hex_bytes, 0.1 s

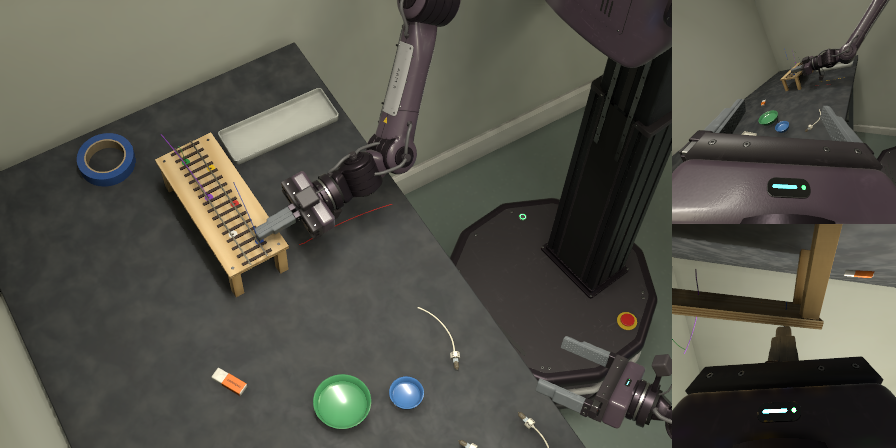R -174 1639 1002, -85 9 -52, 53 20 -83, 0. L 303 1539 691, -87 7 48, 47 41 78, 110. Base. Camera 2604, -2 85 53, 100 3 0

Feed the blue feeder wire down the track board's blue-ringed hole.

8118037FB800800800FFF800800800800800800000800800800
